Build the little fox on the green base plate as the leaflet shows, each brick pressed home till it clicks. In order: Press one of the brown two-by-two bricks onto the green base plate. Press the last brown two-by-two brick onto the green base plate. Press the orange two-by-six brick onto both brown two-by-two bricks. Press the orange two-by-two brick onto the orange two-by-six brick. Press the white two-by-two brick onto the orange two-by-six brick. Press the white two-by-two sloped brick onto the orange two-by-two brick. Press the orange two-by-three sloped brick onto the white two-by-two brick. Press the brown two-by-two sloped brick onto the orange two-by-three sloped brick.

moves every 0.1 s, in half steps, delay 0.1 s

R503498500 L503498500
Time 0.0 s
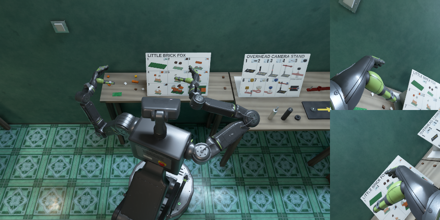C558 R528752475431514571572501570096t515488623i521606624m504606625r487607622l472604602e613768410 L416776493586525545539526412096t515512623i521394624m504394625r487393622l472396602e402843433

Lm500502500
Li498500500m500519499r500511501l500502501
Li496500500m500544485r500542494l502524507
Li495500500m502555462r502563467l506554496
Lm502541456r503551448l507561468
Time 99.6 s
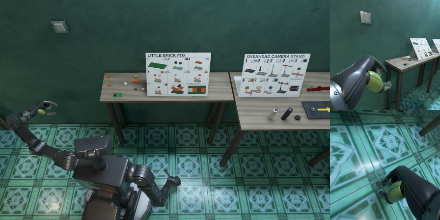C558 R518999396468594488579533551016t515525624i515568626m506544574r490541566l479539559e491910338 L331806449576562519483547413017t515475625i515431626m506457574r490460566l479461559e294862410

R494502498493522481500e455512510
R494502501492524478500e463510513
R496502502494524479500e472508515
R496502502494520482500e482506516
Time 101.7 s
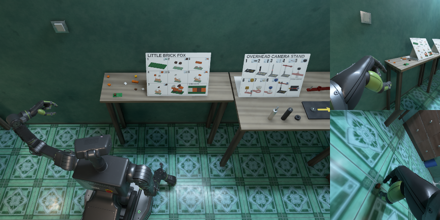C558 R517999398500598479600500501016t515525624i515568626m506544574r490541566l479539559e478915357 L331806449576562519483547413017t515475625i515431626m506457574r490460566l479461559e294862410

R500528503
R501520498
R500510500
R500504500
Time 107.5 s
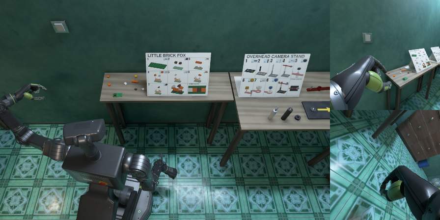C558 R517974399500598479600500499004t515534624i516560625m506545563r490543556l478542551e478876355 L330764449576562519483547413017t515475625i515431626m506457574r490460566l479461559e293822409

R500460500e500458500 L504458501e500460500
R500462500e500458500 L503460503e502462501
R502466501e501460506 L503464503e504466501
R502474501e501460511 L502472501e506474502
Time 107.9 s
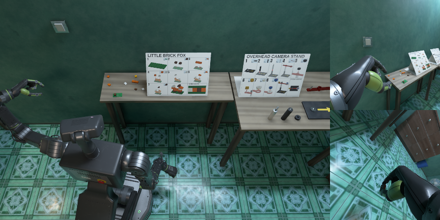C558 R517966399500598479600500499004t515534624i516560625m506545563r490543556l478542551e478867355 L331756449576562519483547413017t515475625i515431626m506457574r490460566l479461559e293813409

R500484500e501474508 L502484501e504486501
hold
hold
hold
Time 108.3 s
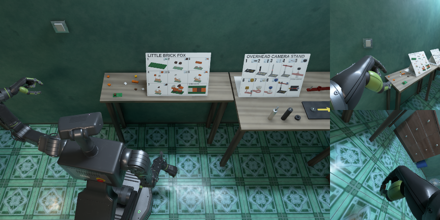C558 R517963399500598479600500499004t515534624i516560625m506545563r490543556l478542551e478862357 L331753449576562519483547413017t515475625i515431626m506457574r490460566l479461559e294810410

hold
hold
R502490504503496505500
R504480508506490508500e515496460
R502472510509484510500e527494449
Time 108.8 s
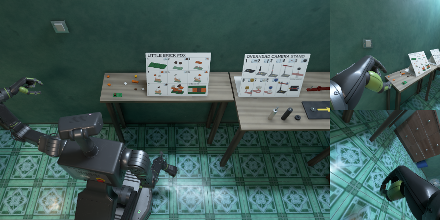C558 R517962400498598481600502501004t515534624i516560625m506545563r490543556l478542551e479862353 L330753449576562519483547413017t515475625i515431626m506457574r490460566l479461559e294809410

R500468513510482513500e528490445
R498464514510480516500t503511497
R497460516512478517500
R497456516512478517500t503513496i502488496
